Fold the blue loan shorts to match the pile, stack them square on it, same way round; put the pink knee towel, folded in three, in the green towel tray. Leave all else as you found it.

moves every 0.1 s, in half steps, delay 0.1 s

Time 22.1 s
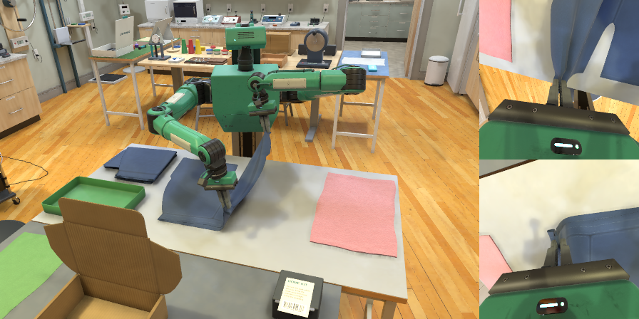C528 R482691519519598494406520529006e417638597 L524663617519598494406520529004e606605606

B485445500
B484443500
B485445501
B487451501
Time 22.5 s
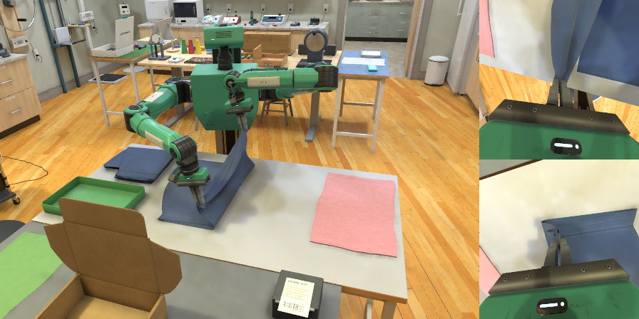C528 R458691527520598494406521529006e394638604 L499663625520598494407521529004e583605613

B489459500
B492471500
B495484500
hold
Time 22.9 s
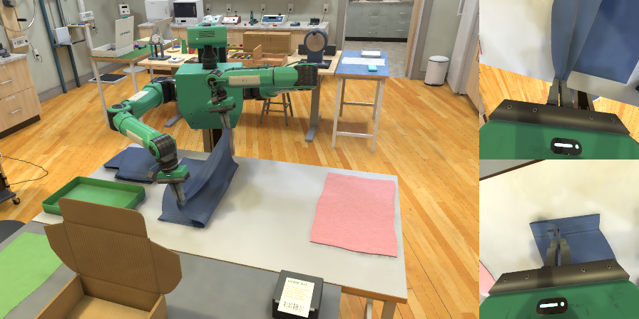C528 R441691532520598494406521529006e377638610 L482662630520598494407521529004e565605619

hold
hold
hold
R495496503
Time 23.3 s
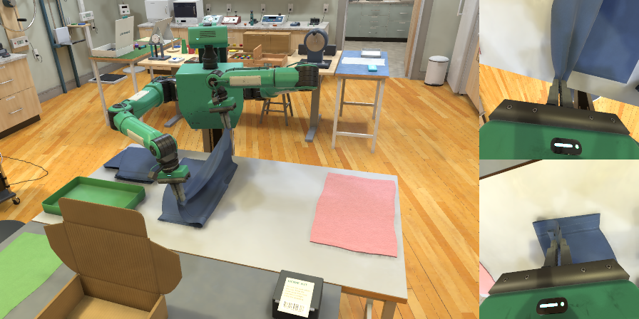C528 R442691532519598494406520529006e376638610 L483663630519598494406520529004e564605619

hold
hold
hold
hold
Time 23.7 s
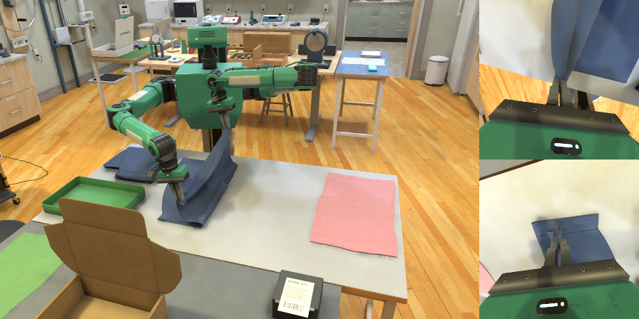C528 R442691532520598494406521529006e375638610 L483663630520598494407521529004e564605619

hold
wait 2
R497498503499500497500 L487500507499500496500
R497500503498500493500 L471504512499500491500
R492502504497500491500 L460508515495500488500
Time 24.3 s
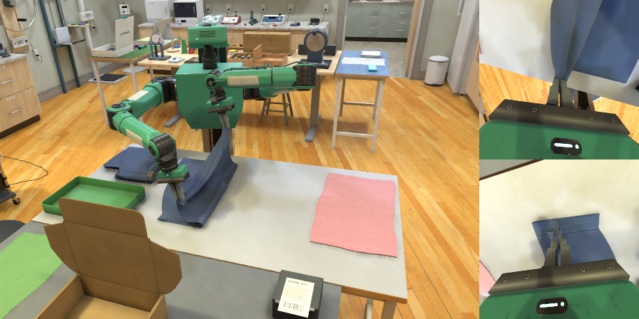C528 R442691532521598493407522528006e375638610 L481663631522597494407523529004e562604619

R492504504495500488500 L457510516495500488500
R494504505496500486500 L455514517496500486500
R494504505496500486500 L452518518495500484500
R494506505496500486500 L450522520495500484500e402480492
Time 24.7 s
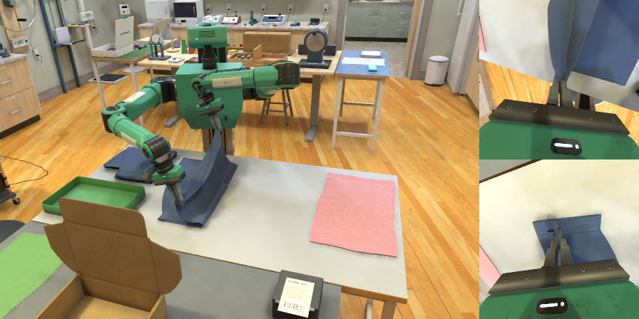C528 R441692532530595491409531528006e369641612 L472666634532594490410533528004e546601615

R494508505495502484500 L450524520495502484500e400462506
R494508505495502484500 L450528520495502484500e396472509
R492508504495500484500 L450534520495500484500
R493510502495500482500 L452540518495500484500
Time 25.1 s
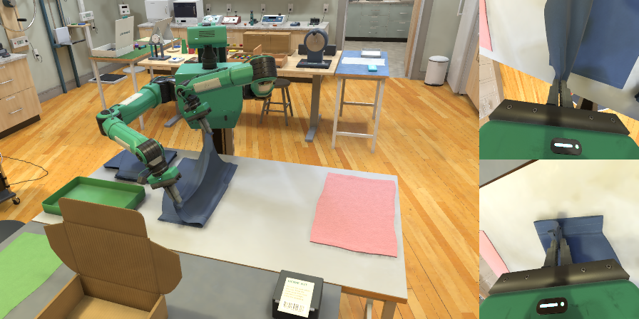C528 R439694533540591487414542527006e362645615 L460672638544589486415546527004e523595615

R495514503495500482500 L455544517495500484500
R494514505495500484500 L457548518495500484500
R496512505495500484500 L459550518494500486500
R495514503495500484500 L464552516496500486500
